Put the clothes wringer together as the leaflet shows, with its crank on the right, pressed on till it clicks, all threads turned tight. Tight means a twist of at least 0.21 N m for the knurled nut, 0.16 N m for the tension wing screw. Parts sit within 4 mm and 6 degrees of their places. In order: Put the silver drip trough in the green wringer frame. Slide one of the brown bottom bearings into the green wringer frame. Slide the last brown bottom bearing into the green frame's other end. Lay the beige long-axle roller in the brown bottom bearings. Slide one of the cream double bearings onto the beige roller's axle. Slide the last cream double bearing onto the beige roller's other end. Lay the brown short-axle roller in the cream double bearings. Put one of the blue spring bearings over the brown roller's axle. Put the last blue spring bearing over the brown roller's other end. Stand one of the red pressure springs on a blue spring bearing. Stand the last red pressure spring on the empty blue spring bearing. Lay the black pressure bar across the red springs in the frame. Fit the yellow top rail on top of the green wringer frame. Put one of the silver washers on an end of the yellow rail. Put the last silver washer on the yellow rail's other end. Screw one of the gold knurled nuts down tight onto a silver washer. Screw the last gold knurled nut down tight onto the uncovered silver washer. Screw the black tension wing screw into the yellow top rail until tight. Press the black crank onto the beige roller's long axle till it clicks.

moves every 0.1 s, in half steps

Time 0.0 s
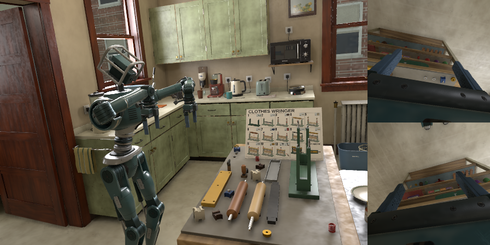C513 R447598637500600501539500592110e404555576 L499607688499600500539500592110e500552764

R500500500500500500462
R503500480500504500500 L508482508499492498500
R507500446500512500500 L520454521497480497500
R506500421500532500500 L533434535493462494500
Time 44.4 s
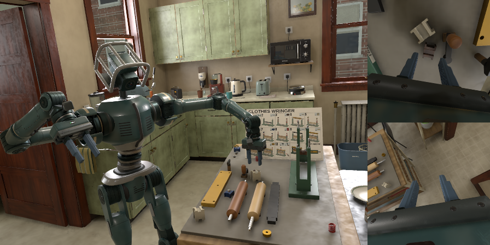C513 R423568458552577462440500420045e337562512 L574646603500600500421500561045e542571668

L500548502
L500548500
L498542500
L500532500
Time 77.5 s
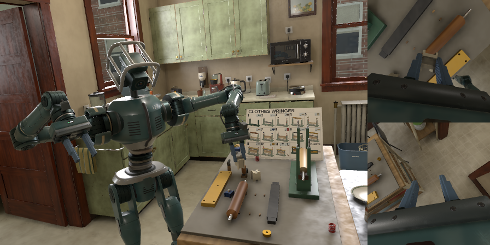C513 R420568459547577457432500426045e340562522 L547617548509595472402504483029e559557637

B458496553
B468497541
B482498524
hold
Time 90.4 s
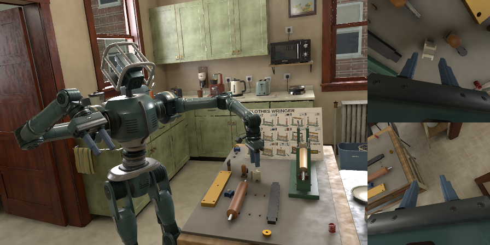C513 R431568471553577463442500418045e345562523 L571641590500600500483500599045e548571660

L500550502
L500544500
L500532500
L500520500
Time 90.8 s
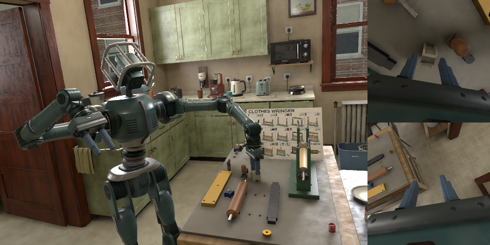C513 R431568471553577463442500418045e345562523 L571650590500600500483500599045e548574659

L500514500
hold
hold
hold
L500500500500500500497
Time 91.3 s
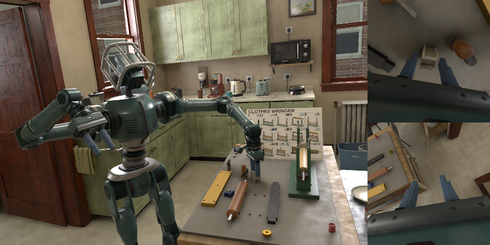C513 R431568471553577463442500418045e345562523 L571652590500600500483500599045e548575658

hold
L500500500500500500496
hold
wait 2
L500500500500500500497
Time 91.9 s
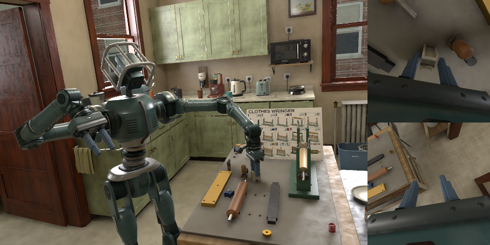C513 R431568471553577463442500418045e345562523 L571652590500600500483500599038e548575658

hold
L500500500500500500497
hold
L500500500500500500497
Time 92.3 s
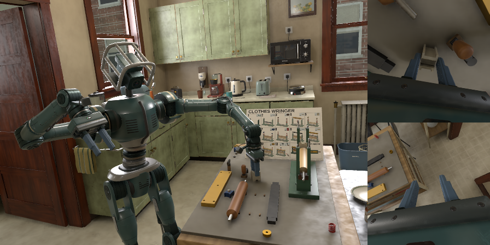C513 R431568471553577463442500418045e345562523 L571652590500600500483500599035e548575658

hold
L500500500500500500497
hold
L500500500500500500497
hold
L500492500
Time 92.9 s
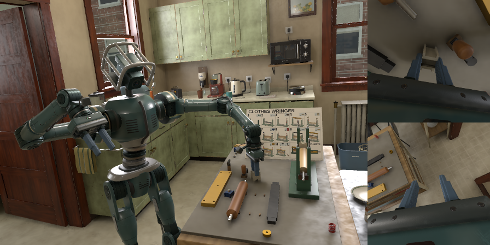C513 R431568471553577463442500418045e345562523 L571652590500600500483500599029e548575658

L500480502500500500496
L503456503500500500508
L505426505500502500500
L506402508500504500500
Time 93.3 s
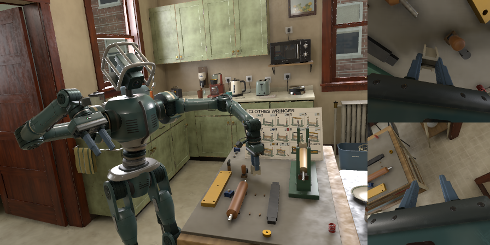C513 R432568471552577463442500418045e345562523 L572643590500600500484500599029e549572661

L512386511500504500500e498452516
L520390519500510502500
L535408533502518500500
L540442538502520500500
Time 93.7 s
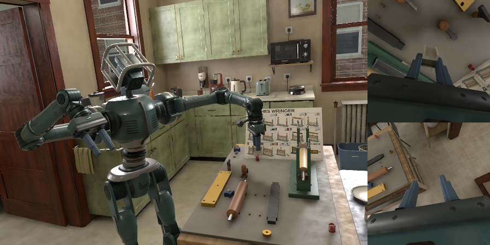C513 R431568471553577463442500418045e345563523 L577620595500600500492500600029e548563665

L535476533500514500500
L524496522500508500500
hold
hold
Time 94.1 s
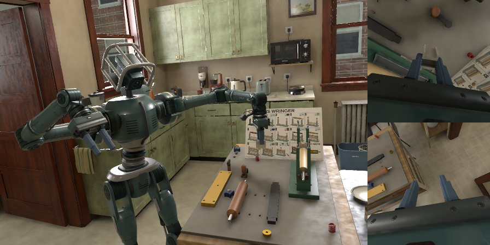C513 R432568471553577463442500418045e345563523 L582617600500600500499500600029e548563667

L500500500
hold
B504500495
B515499482
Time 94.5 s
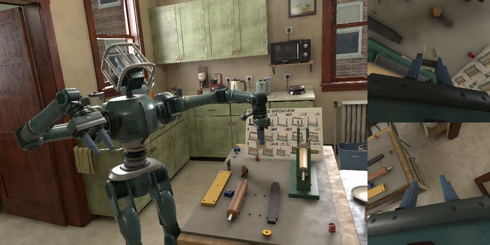C513 R430568470552577462441500419045e345563523 L582616598500600500500500600029e548563666

B530496465
B543494450
B551493441
B551493439
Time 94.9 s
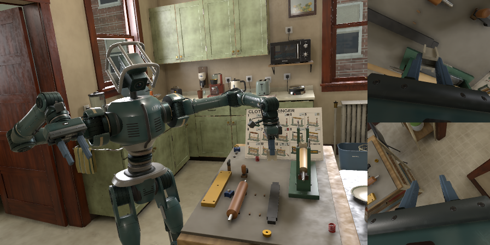C513 R417568455547577456431500427045e338563520 L584617562500600500514500599029e560563634

L500500502 B546494445
B536496457
B521498474
hold
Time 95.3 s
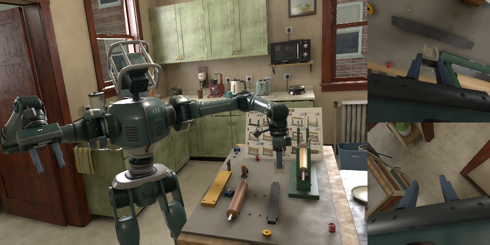C513 R401569442540577450422500437045e332563518 L581617525500600501527499596029e567563600

hold
hold
hold
hold
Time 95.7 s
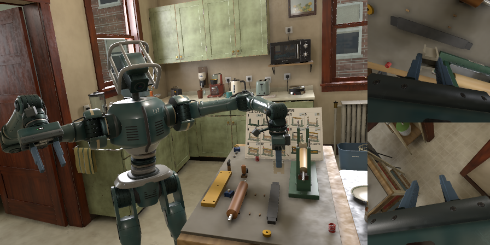C513 R401568444540577450422500437045e332563518 L581617527500600500527500596029e567563602

hold
hold
hold
hold
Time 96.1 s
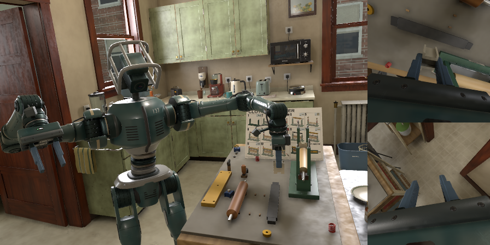C513 R401568444540577450422500437045e332563518 L581617527500600500527500596029e567563601

L511468505
L524432512500502500500
L542406522500504500500
L559398530500506500500
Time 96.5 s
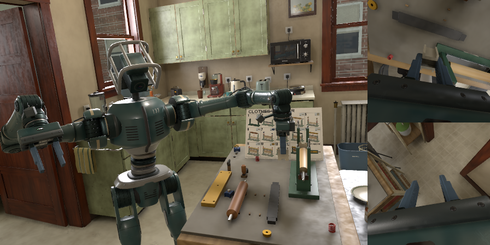C513 R401568444540577450422500437045e332563518 L588601531500600500529500596029e566559602

L572400536500508500500
L577408539502508500500
L581432542502508499500
L579460541500508498500
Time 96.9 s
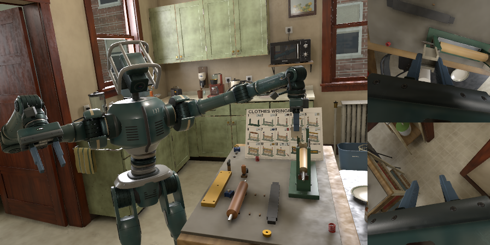C513 R401568444540577450422500437045e332563518 L605584539499600500535500594029e564552598

L561492531
L535514517500502498500
L515516506
hold
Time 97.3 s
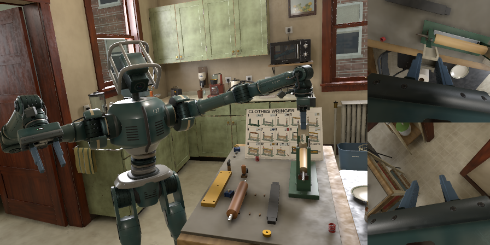C513 R401568444540577450422500437045e332563518 L612585542500600500536500593029e563552596

L500502500
hold
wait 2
L501514502502500500500
L501532504
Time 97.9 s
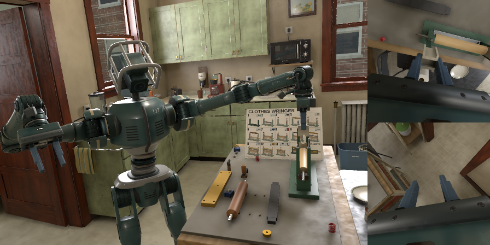C513 R401568444540577450422500437045e332563518 L612586543500600500536500593029e563552596

L501554502
L500564500
L500550500
L500530500
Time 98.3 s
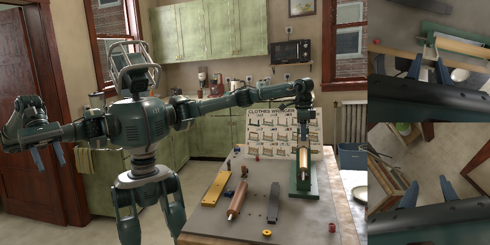C513 R401568444540577450422500437045e332563518 L612598543500600501536499593029e566558600

L498516500
L500510500
hold
L500500500
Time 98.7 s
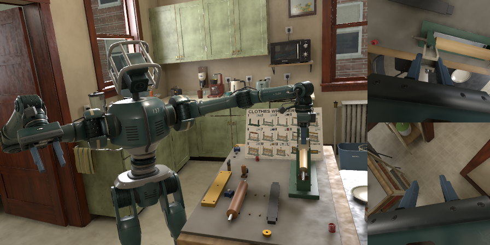C513 R401568444540577450422500437045e332563518 L612601543500600501536499593029e566559601

hold
hold
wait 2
L500512500
L500524500
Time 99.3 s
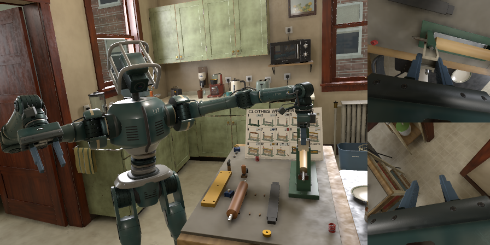C513 R401568444540577450422500437045e332563518 L612603543500600501536499593029e566559601

L500536500
L500540500
L500540500500500498500
L500538502499500494500e503504521
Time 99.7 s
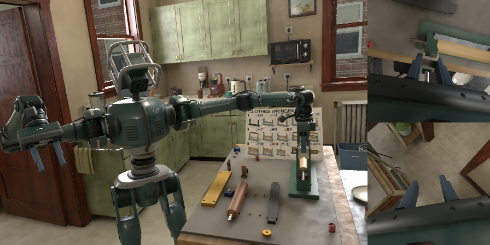C513 R401568444540577450422500437045e332563518 L612611543501600501536499593029e567563603

L502524500492500480500e507500549
L504506499486500466500e510506570
L504500499483500459500
L504498499483500459500
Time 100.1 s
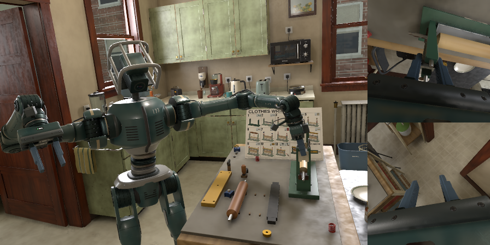C513 R401568444541577450422500437045e332563518 L612613543522597493536499593029e569564616

L504498499483500459500
L502498499483500457500
L505498497483500457500
L504500499483502459500
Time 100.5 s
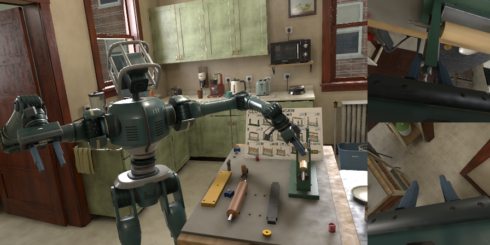C513 R401568444540577450422500437045e332563518 L613613543555581480536499593029e569567627

L502504499485502459500
L502512499488500464500
L502536499492500480500
L500560500
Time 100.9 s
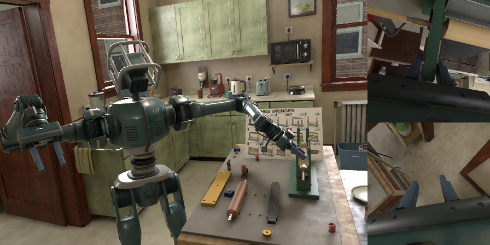C513 R401568444540577450422500437045e332563518 L613618543570566474536499593029e568570632

L500564500
L500554500500500500500
L500534500
L500516500
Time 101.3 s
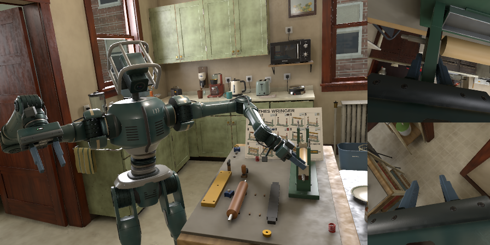C513 R401568444540577450422500437045e332563518 L613627543570566473536499593029e568572630

hold
hold
L502502499500500500500
hold
hold
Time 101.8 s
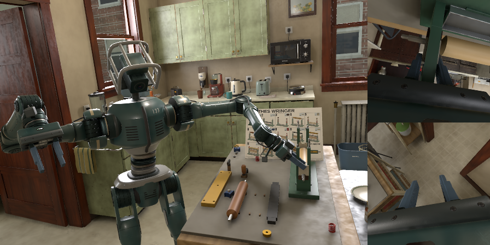C513 R401568444540577450422500437045e332563518 L613627543570566473536500593029e568572630

hold
L500500500
hold
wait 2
L500500498500500500530
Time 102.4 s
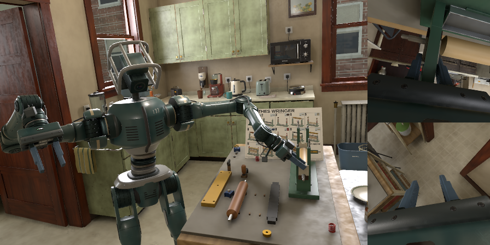C513 R401568444540577450422500437045e332563518 L613627543570566473536500593029e568572630

hold
hold
hold
hold
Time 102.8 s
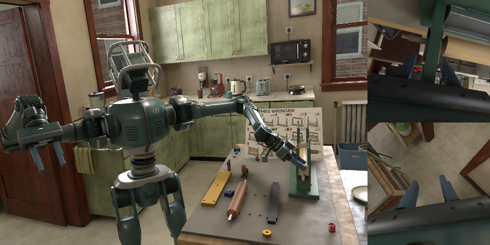C513 R401568444540577450422500437045e332563518 L613627543570566473536500593056e568572630

hold
hold
L500482502502500500500
L500452502
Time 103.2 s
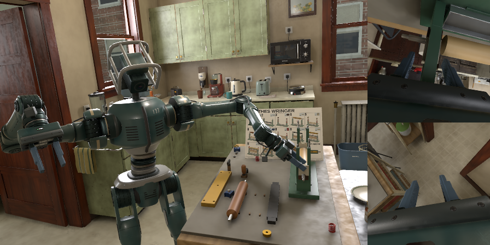C513 R401568444540577450422500437045e332563518 L613626543570566474536499593059e568572630

L500422502503500507500
L502404500508500518500
L502408500515498539500
L500424500523498559500
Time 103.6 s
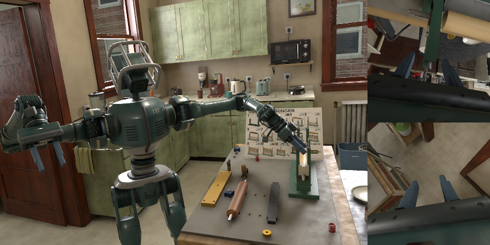C513 R401568444540577450422500437045e332563518 L614607543560577478536499593059e568568629

L496440499526500566500
L492450498521500558500
L494454501519498550500
L471448499516494545500
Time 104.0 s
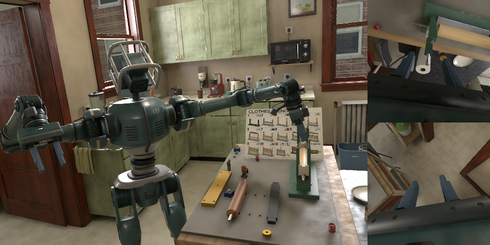C513 R401568444540577450422500437045e332563518 L613596543524597492536499593059e568559611

L435440497515488541500
L403442493510478527500e491472479
L381454490504462511500e497480520
L377472491500446502500
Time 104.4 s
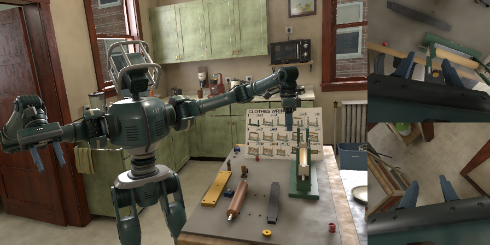C513 R401568444540577450422500437045e332563518 L593583541499600501520499598059e566553606

L381486492500430500500
L389498490500422500500
L394506489500418500500
L398520490498418500500
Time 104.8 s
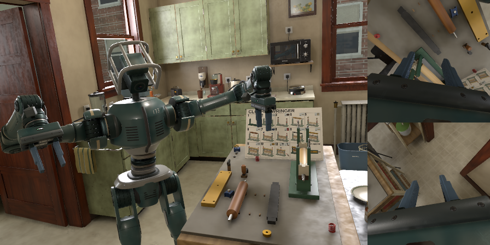C513 R401568444540577450422500437045e332563518 L571581540500600501473499596059e566553609

L401536491498418500500
L411558493498424501500e502506500
L422580492498430501500e502510499
L438594493500442502500
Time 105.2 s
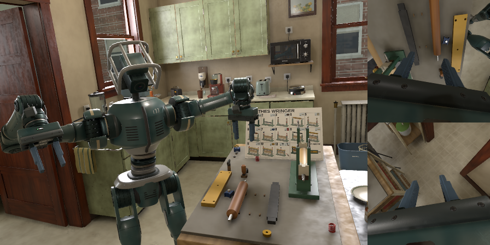C513 R401568444540577450422500437045e332563518 L549593538500600500420500560059e567554609

L453598497500454502500
L469580499498468500500
L482554500498480500500
L490530498500488502500
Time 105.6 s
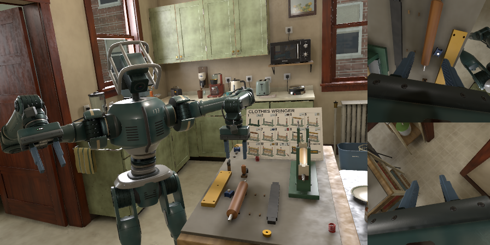C513 R401568444540577450422500437045e332563518 L541610537500600500407500538059e567559608

L496512499
hold
hold
L500522500
